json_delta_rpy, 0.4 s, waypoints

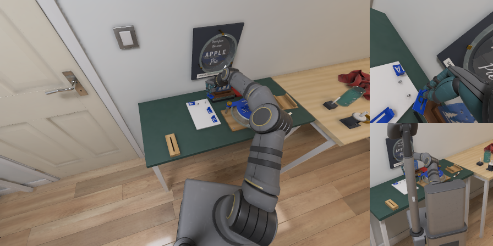R 673 114 902, 5 1 -100, 80 60 4, 1, tips 12 31 105, 19 43 106, 6 45 105. Base. Camera 14 169 1461, 59 8 -80, 13 -99 0

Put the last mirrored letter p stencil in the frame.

{"arm": {"position": {"x": -31.4, "y": -177.4, "z": 40.0}, "rotation": {"roll": 0.4, "pitch": -6.7, "yaw": -15.3}, "grip": 0.00, "thumb": {"thumb_x": 1.4, "thumb_y": 10.2, "thumb_z": -3.7}, "index": {"index_x": -0.3, "index_y": -2.8, "index_z": -1.6}, "middle": {"middle_x": -0.5, "middle_y": -3.0, "middle_z": -1.8}}, "base": {"forward": 0.1, "left": -0.1, "turn_left": 0.0}}
